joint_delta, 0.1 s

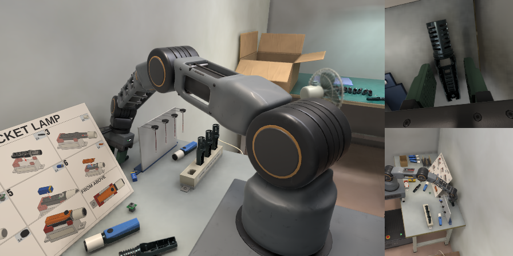R joints 24 72 54 19 51 -124, 645 -208 36, 18 20 -96, 98 -5 17, 41. Torso joints 577. Base. Camera 47 375 490, 41 -82 -40, -90 -44 0

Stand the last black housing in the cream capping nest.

R500516491502493497482 B500500500
